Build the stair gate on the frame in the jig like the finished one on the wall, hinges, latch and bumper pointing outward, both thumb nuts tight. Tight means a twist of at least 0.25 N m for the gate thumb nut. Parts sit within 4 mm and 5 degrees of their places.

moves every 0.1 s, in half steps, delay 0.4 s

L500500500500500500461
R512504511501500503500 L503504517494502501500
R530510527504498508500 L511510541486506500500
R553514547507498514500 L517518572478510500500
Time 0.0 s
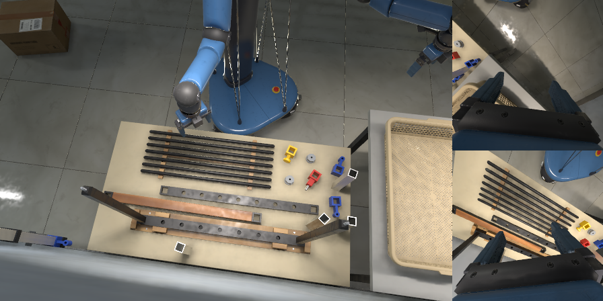C570 R467768368500600500586500551094e488734441 L676761421500600500586500552094e621720476

R570520564508500520500 L521522598470514502500
R581524574507500522500 L521524613466518501500
R584526576507498522500 L520522617465518498500
R578528581504494519500 L516520617466516497500
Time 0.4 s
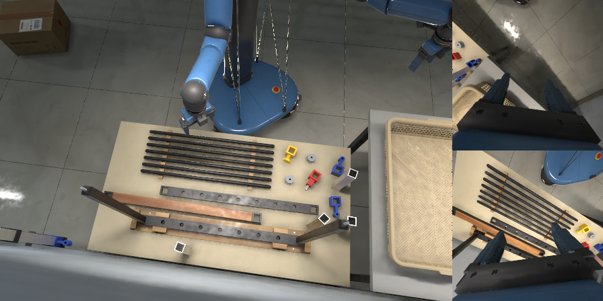C570 R474770374494600503585504552094e491735447 L678763430500600490588505548057e618725484

R569530587500492514500 L512520614466514494500
R552526598497492508500 L508518617465510488500
R536524608497492501500 L506516620465506484500
R520520617498494492500 L502514622466504482500
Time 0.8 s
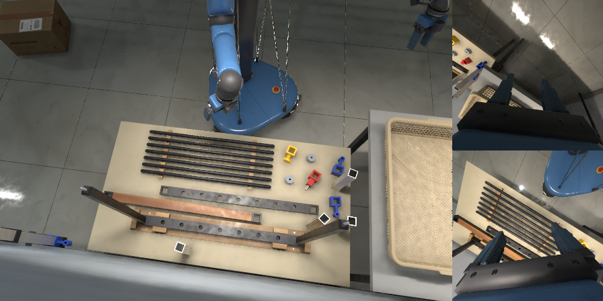C570 R492776391476597507582516554094e491735464 L683769456497593464593515533055e611731502

R508518621500496483500 L500512623467502480500
R503514618501500477500 L497510619468500479500
R503512613503502473500 L496510613470500480500
R504510594505502475500 L497506594475500483500
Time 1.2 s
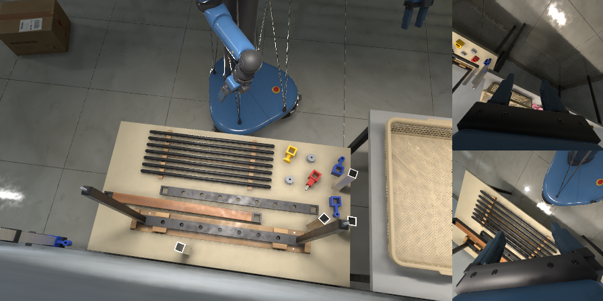C570 R500781414474596503578520559094e478730483 L684772482504580440597512523055e602734512

R505506568505502482500 L498502568482502488500
R505502539503502488500 L498502539488502492500
R503502514
L500500500
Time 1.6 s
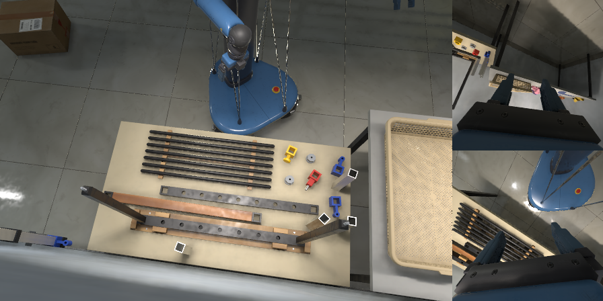C570 R501784438491599504581505559094e461717501 L683774507515562423598503521055e602734519

hold
L500500500
B500497497
B502490490
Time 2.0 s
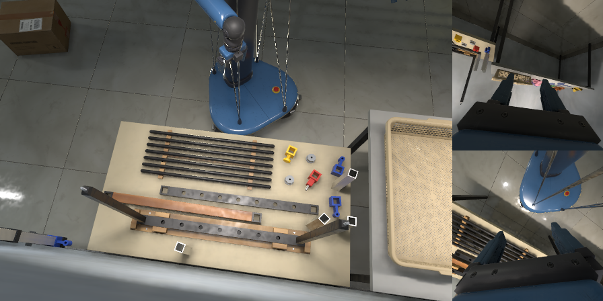C570 R501784444496600506581500558094e457713504 L683774512517557419598500521055e603733521

B504481480
B505471470
B506462461
B507454452
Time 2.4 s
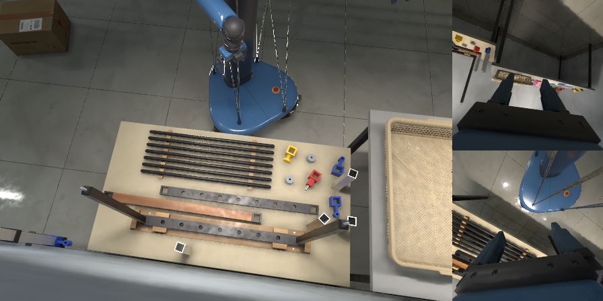C570 R500784443496600506582500557094e456713504 L682774509516557419598501519055e602733519

L495496497501500498500 B508448445
B508443441
B508440437
B508437434
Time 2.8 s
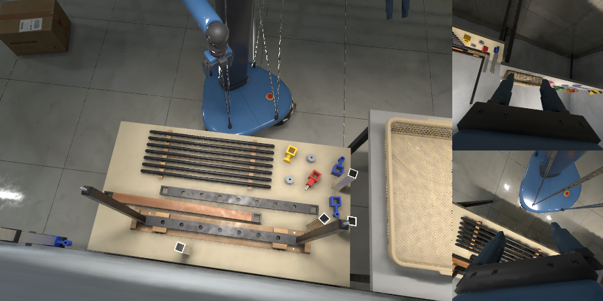C570 R480784436497600506588500547094e444713502 L670774480506557418600501508055e591733500

B508436432
B508436433
B508439435
B508442439
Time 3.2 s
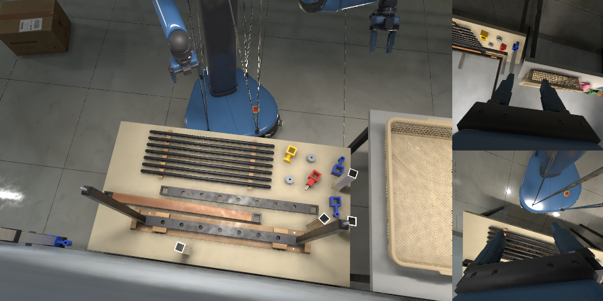C570 R447784431498600507596500529094e425713502 L641774437490557419599500488055e568733471

L502500504 B508447444
B507453450
B506460457
B505468466
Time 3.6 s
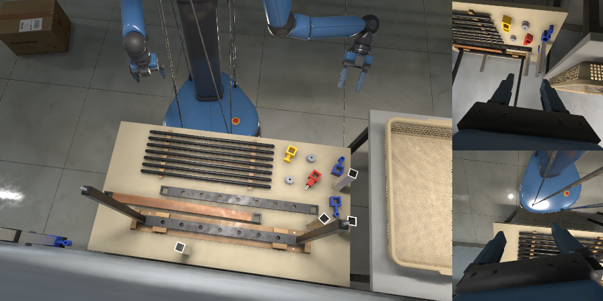C570 R411784432500600507600499509094e405713507 L602774398474558423595500468055e539733447

B504477475
B503486485
hold
hold
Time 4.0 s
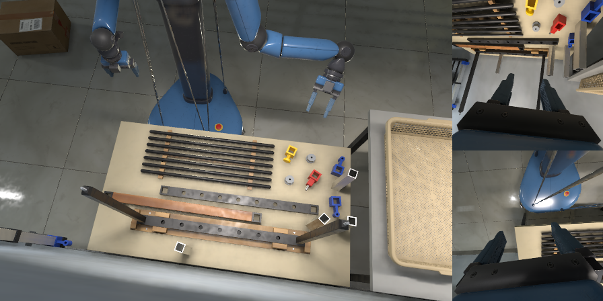C570 R388784437501600507600499495094e392713512 L573774378464558427590500456055e517733435

hold
hold
hold
hold
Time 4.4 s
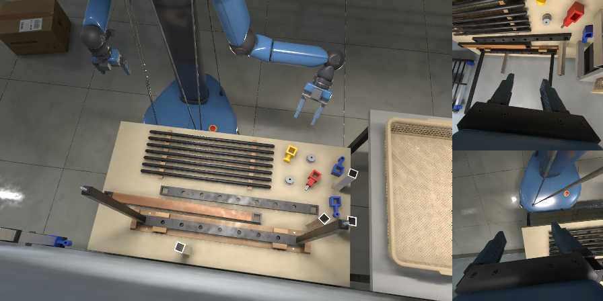C570 R384784438501600507600500493094e390713513 L567774374462558428588500453055e512733433

hold
hold
hold
hold
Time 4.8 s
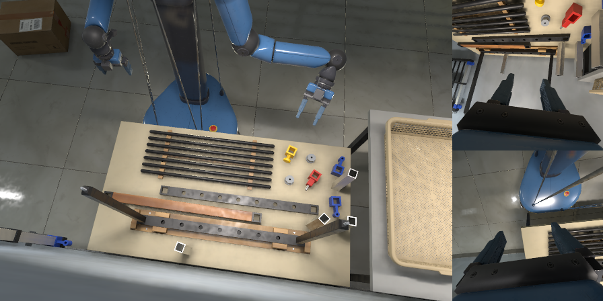C570 R384784438501600507600500493094e390713513 L568774375462557428588500453055e512733433

hold
R498506499 L498504499
R497514501e500514500 L497514501e500514500
R499524502e499526502 L500522500e500528500
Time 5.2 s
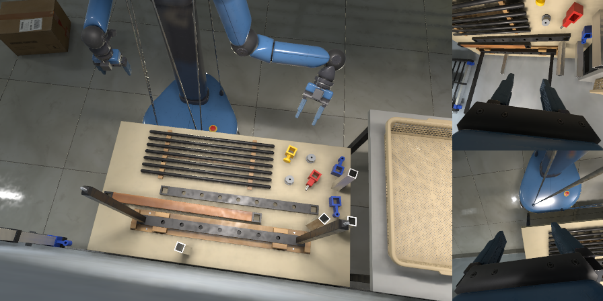C570 R385784438501600507600500493094e390713513 L568774374462557428588500453055e512733433

R502530501e499536502 L500530500e500536500
R503538499e500540500 L502538501e500538500
R500546500e501542498 L500548500e500540500
R500550500e501542498 L500552500e501540498
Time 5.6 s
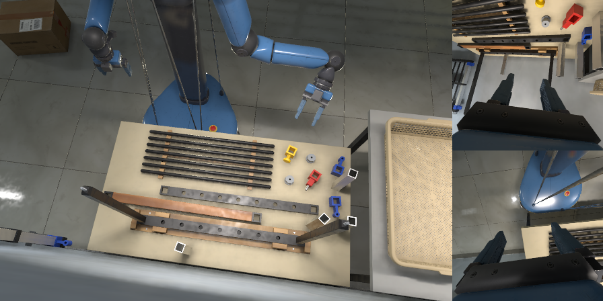C570 R384788438501600507600500493094e390716513 L568777374462557428588500453055e512736433

R500546500e500540500 L500544500e500540500
R498540499e500540500 L500538500e500540500
R500538500e500540500 L500538500e500540500
R500538500e500540500 L500540500e500540500
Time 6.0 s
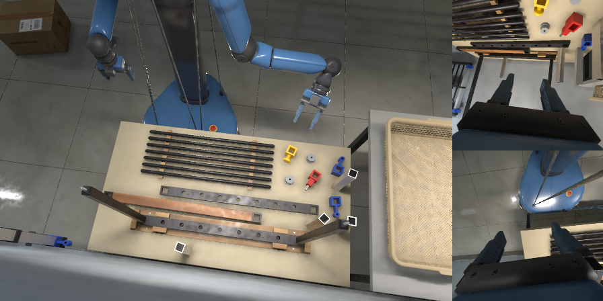C570 R384798438501600507600500493094e390725513 L568788374462557428588500453055e512745433

R500540500e500540500 L500540500e500540500
R500538500e500540500 L500538500e500540500
R500540500e500540500 L500540500e500540500
R500538500e500540500 L500538500e500540500
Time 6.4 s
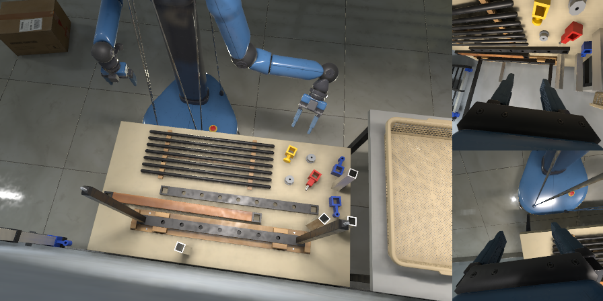C570 R384807438501600507600500493094e390734513 L568797374462557428588500453055e512754433

R500540500e500540500 L500540500e500540500
R500538500e500540500 L500538500e500540500
R500540500e500540500 L500540500e500540500
R500538500e500540500 L500538500e500540500
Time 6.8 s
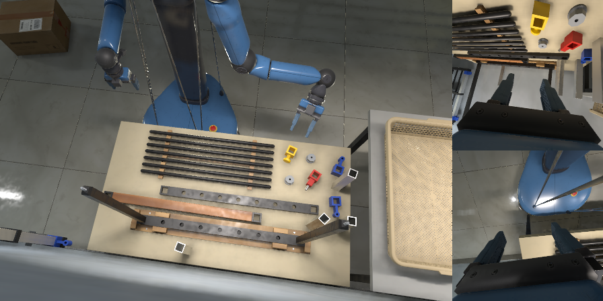C570 R384816438501600507600500493094e390743513 L568806374462557428588500453055e513763433

R500538500e500540500 L500538500e500540500
R500538500e500540500 L500538500e500540500
R500542500e500540500 L500540500e500540500
R500540500e500540500 L500538500e500540500
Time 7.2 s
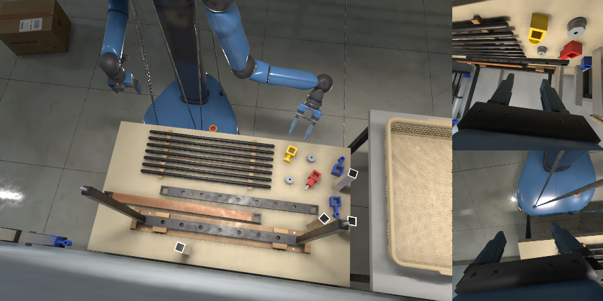C570 R384825438501600507600500493094e389752513 L568815374462557428588500453055e513772433

R500538500e500540500 L500538500e500540500
R500538500e500540500 L499540502e500540500
R500540500e500540500 L499540502e500540500
R500538500e500540500 L500538500e500540500
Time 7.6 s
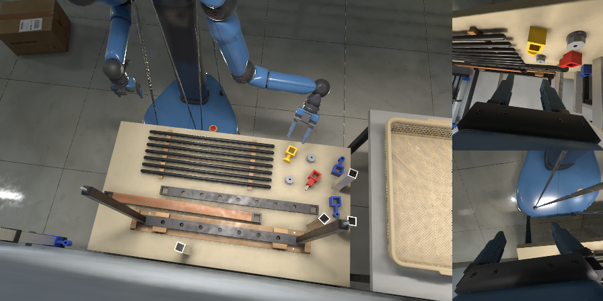C570 R384834438501600507600500493094e389761513 L568824374462557428588500453055e513781433

R500532500e502540501 L500534500e500540500
R500524500e501536503 L500526500e497538501
R500516500e502524501 L500516500e498526499
R499508502
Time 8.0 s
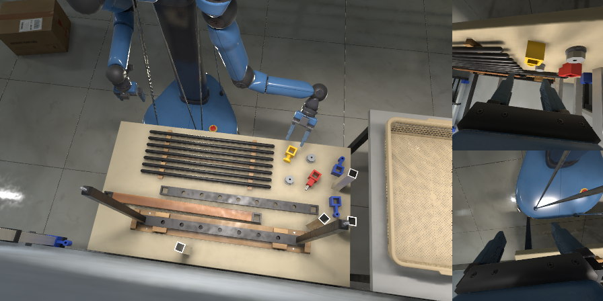C570 R384843438501600507600500493094e389770513 L568833375462557428588500453055e512790433

hold
R500502500
hold
hold
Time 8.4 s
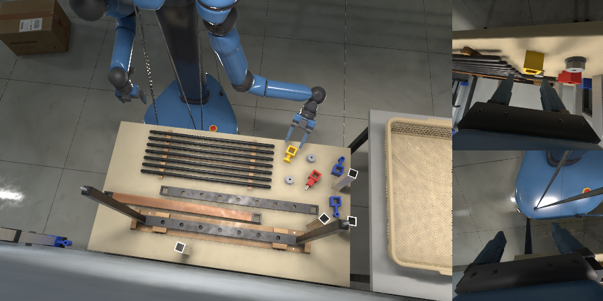C570 R384847438501600507600500493094e390776513 L568836375462557428588500453055e512796433

L503520492
L504538483
L500540483
L494534484
L493530486
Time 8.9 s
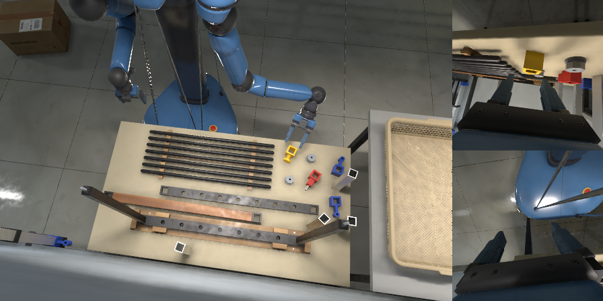C570 R384847438501600507600500493094e390776513 L568837374462557428588500453055e513796432

L492526487
L496514492
hold
hold
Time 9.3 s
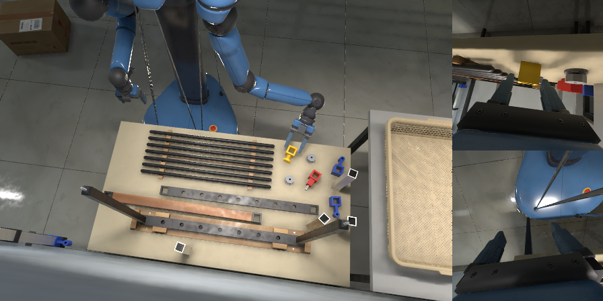C570 R384847438501600507600500493094e390776513 L567846370461557428588500453055e514795431

L500500500500500500460
L500500500500500500460
L500500500500500500460
hold
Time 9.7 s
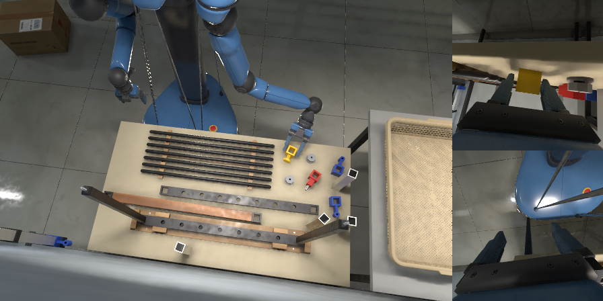C570 R384847438501600507600500493094e390776513 L567848369462557428588500453055e514795431

L500500500500500500460
L500500500500500500460
hold
hold
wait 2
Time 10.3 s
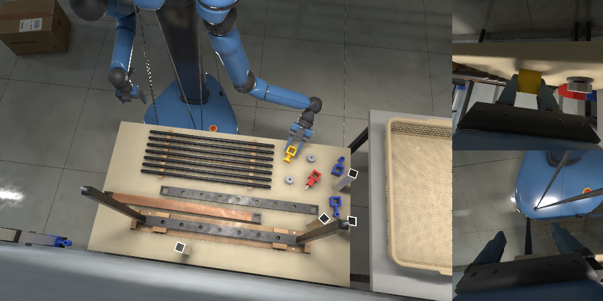C570 R384847438501600507600500493094e390776513 L567848369462557428588500453039e514795431

L500474500
L500446500
L497438498
L489440491499504502500
L469446467495512504500
L450452442494522506500
L435456425493530507500
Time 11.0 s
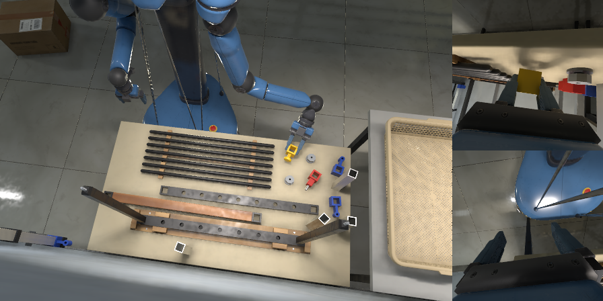C570 R384847438501600507600500493094e390776513 L567841369462558428588500453039e512796432

L427456415491532506500
L423454414488532507500
L420450418488534507500
L422446419490534508500
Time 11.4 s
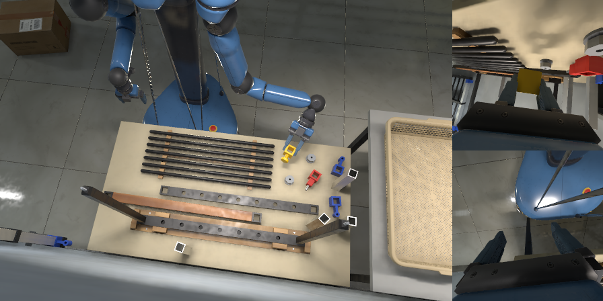C570 R384847438501600507600500493094e390776513 L558829360452554431582501443039e513795428

L421442420489532509500
L420436425487530508500
L423432429488528507500
L422428433488528507500
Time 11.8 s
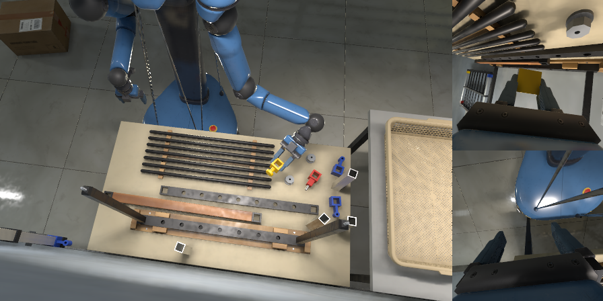C570 R384847438501600507600500493094e390776513 L541819341433547443565499424039e516793419

L424424437490528508500
L426420441490526508500
L426416445488524507500
L425414450489524505500
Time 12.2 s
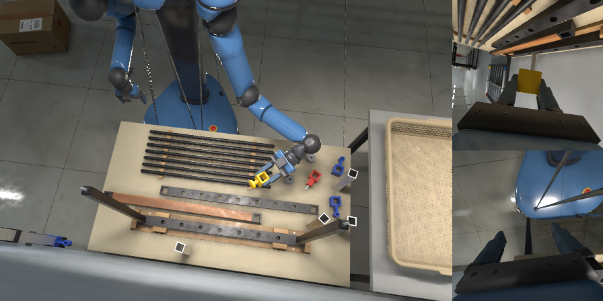C570 R384847438501600507600500493094e390776513 L523804324419539456545495411039e518789407

L428410454491524506500
L429408459492522504500
L428406464492520504500
L430404468492520504500
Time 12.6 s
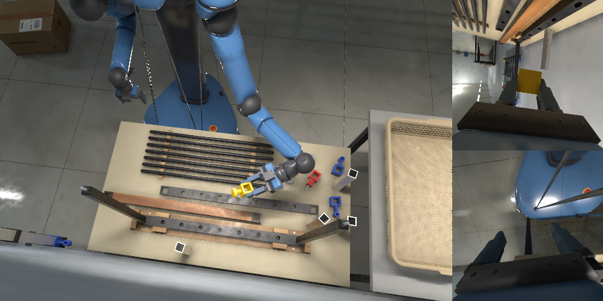C570 R384847438501600507600500493094e390776513 L507786311410532471527490404039e518783393

L431402470493520503500
L430402475494518501500
L431402480493516500500
L432400483494516498500
